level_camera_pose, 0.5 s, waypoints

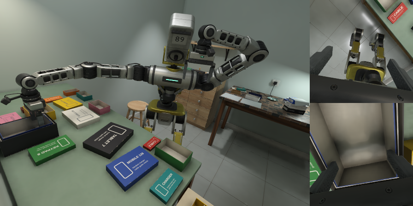R -529 452 624, 1 100 0, -79 0 62, 98. L 227 171 725, 0 100 0, -99 0 12, 110. Base. Camera 526, 5 41 91, 99 -11 0
R368613406501600500421500562098 L557543431500600500401500512110 B500500500

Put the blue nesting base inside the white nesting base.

R368615406501600500422501562088
